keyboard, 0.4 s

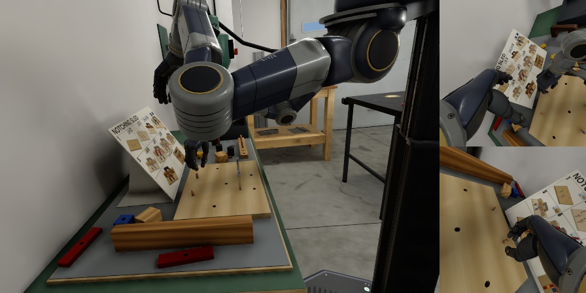R -115 341 777, -8 100 -5, -72 -10 -69, 20, tips 15 30 125, 24 64 126, 6 65 125, -10 40 66, -22 39 59. L -127 82 681, 0 100 0, 72 0 -69, 96, tips 15 12 123, 21 -106 124, 4 -106 125, -13 -107 122, -28 -104 102. Base. Camera 417, -4 33 94, 99 11 0

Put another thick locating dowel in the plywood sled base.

R> d50 r13 w69
